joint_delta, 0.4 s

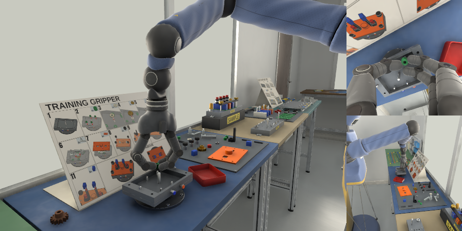R joints 112 3 -114 110 -63 12 -45, 615 149 59, 4 -2 -100, -50 -87 0, 5, tips 0 -16 158, 15 16 160, -15 8 159. Torso joints 663. Base. Camera 185 646 342, 59 -79 -19, -80 -60 -1

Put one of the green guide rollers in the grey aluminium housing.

R493497493504502481505497t500501500i500497499m500501500 B500500500
